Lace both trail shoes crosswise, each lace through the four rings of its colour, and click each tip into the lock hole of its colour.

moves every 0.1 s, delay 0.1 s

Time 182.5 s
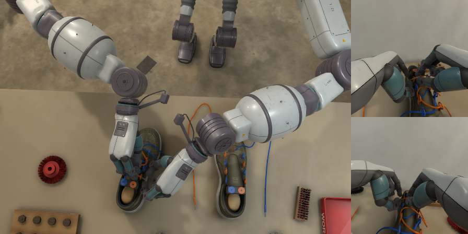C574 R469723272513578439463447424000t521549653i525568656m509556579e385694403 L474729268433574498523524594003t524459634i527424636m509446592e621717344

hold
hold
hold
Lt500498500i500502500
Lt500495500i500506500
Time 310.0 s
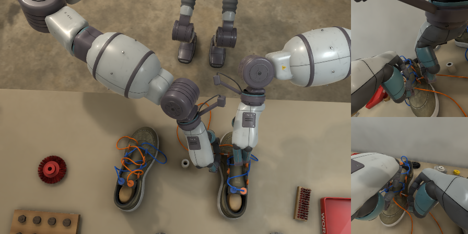C574 R530737287547588502491507401000t525548633i528567636m509556579e411679378 L542730287502593463510537592002t524458633i527425635m509446593e657679362

R509498499 L498507498
R507498499 L497506498500499500500
R506498500 L496506498500498500500e492497495
L497505498500497500500e492498495
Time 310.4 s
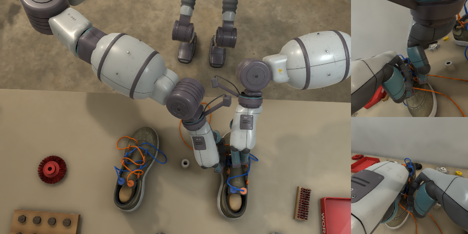C574 R534736286547588501492506401000t525548633i528567636m509556579e413679377 L541733286502592462509538592002t524458633i527425635m509446593e656680361

R501500500 L498502499500497500500
Rt500505498 L499501500500498500500
L500501500
hold
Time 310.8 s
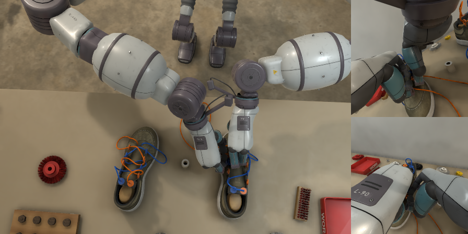C574 R534736287547588501492506401000t525548633i528567636m509556579e414679376 L540734286504592462506538592002t524458633i527425635m509446593e653680359

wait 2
Lt500499500i500501500
Lt500496500i501504500
hold
Lt500496500i501504500
Lt500497500i500504500
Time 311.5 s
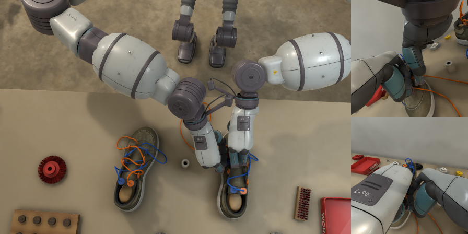C574 R534736287547588501492506401000t525548633i528567636m509556579e414679376 L540734286504592462506538592000t524455633i528428635m509446593e653680359

Lt500497500i500504500
Lt500497500i500504500
Lt500497500i501504500
Lt500496500i501504500
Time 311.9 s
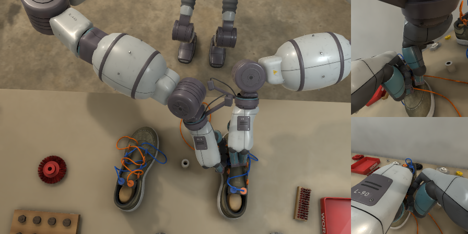C574 R534736287547588501492506401000t525548633i528567636m509556579e414679376 L540734286504592462506538592000t524452633i528433635m509446593e653680359

Li501504499
Lt500500499i500501500
Lt500496498i500504498m500500498
Lm500500497
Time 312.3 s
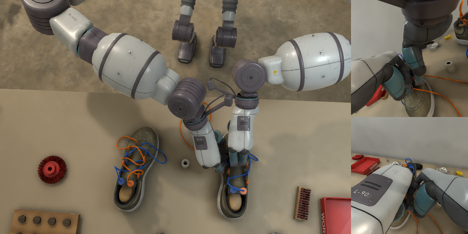C574 R534736287547588501492506401000t524548633i528567636m509556579e414679376 L540734286504592462506538592000t524451634i528434636m509446593e653680359

Li501505497m500500496
Lt501495497i501505497m500500496
Lm500500496
Lm500500496
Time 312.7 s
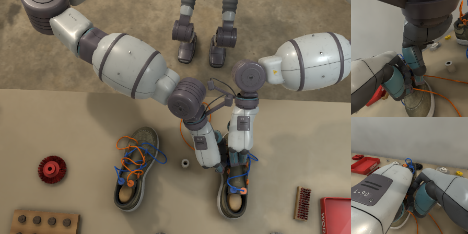C574 R534736287547588501492506401000t524548633i528567636m509556579e414679376 L540734286504592462506538592000t524451633i528435636m509446588e653680359

hold
Lt501494497i501506497m500499497
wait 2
Lt501492496i501507496m500500498
hold
Lt502491496i502508495m500500497
hold
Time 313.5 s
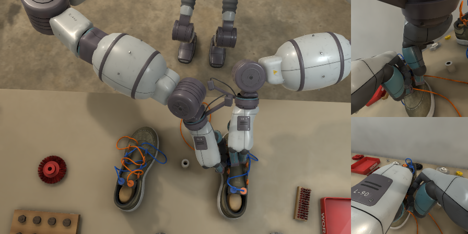C574 R534736287547588501492506401000t524548633i528567636m509556579e414679376 L540734286504592462506538592000t523451633i528435636m509445582e653680359

hold
Lt502491495i501509495m500499498
hold
Rt500503498i500497498m500500502
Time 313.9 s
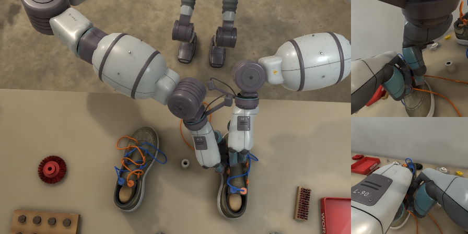C574 R534736287547588501492506401000t524548633i528567636m509556579e414679376 L540734286504592462506538592000t523451633i529435636m509445580e653680359

Rt500498499i499502499m500499507
Rt500494500i499507499m500499511
Rt500493501i499508500m500501509
Ri499507500
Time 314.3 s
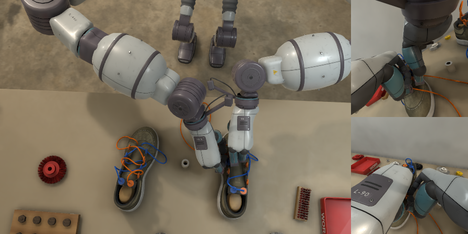C574 R534736287547588501492506401000t524548633i527568635m509555583e414679376 L540734286504592462506538592000t523451633i528435636m509444579e653680359

Rt500497500i500503500m500500503
hold
Rm500499503
R499499500
R497497500
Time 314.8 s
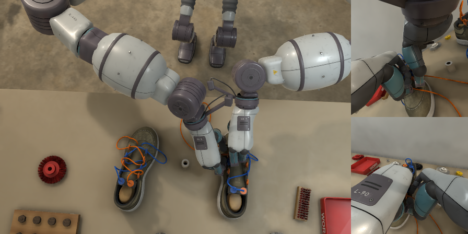C574 R534736287547588501492506401004t524541633i527576635m509555592e414679376 L540734286504592462506538592000t523451633i528435636m509444579e653680359

R494495500
R491494500 L501500500
R488493501501500500500 L502499500500501499500
R486494501 L504498499
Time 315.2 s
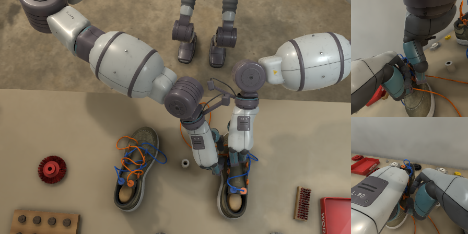C574 R532734286547588501491506401004t524541633i527576635m509555593e412678378 L541734286504592462506538592000t523451633i528435636m509444579e653680359

R484494501 L506498499500502498500
R484495501e488496510 L507498499500503498500
R484495501 L507498499500503498500
R484495501 L507498499501503498500e505496505
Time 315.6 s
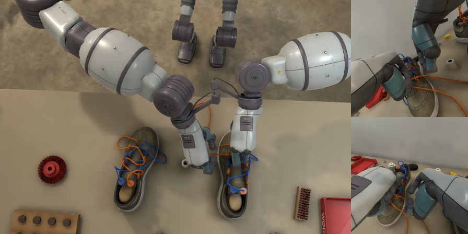C574 R525732287547588502491507401004t524541633i527576635m509555593e408677381 L543734285505592462510538592000t523451633i528435636m509444579e655680361

R486496500 L505498499
R490498500 L504498499500501500500
R494500500 L503501499500501500500
L501500499
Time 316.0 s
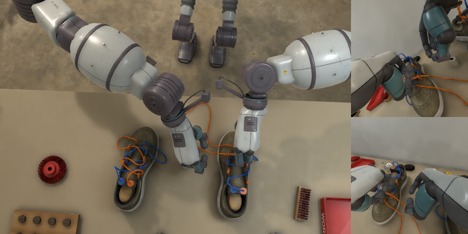C574 R520730287547588502491507401004t524541633i527576635m509555593e404676384 L545733285506592462513537592000t523451633i528435636m509444579e658679362

hold
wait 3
Ri499500501
Rt501495506i498508509
Rt500481517i495526519
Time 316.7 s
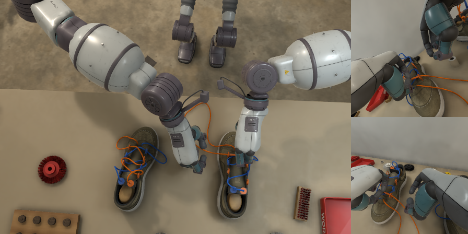C574 R519730287547588502491507401004t524541633i527576635m509555593e404676385 L545733285505592462514537592000t523451633i528435636m509444579e658679363

Rt500461520i496544517
Rt498458513i497540508
Rt498467504i500523500
Rt498481498i500512497
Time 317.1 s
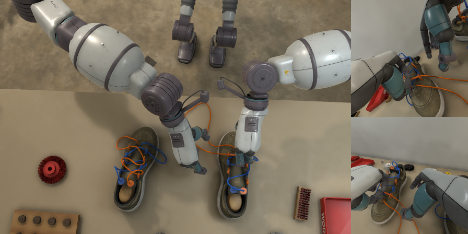C574 R519730287547588502491507401049t524514653i521611655m509555593e404676385 L545733285505592462514537592000t523451633i528435636m509444579e658679363

hold
Rt499496499i500504499
hold
hold
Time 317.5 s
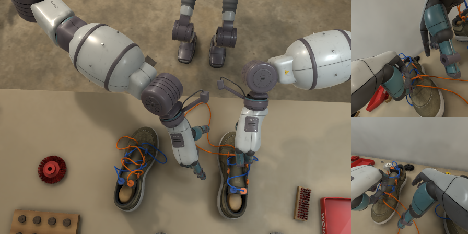C574 R519730287547588502491507401085t522487652i521630652m509555593e404676385 L545733285505592462514537592000t523451633i528435636m509444579e658679363

hold
Rt500504501i500497501 L501499500
Rt500507501i500494502 L503498499
Rt500510501i500491502 L506497499
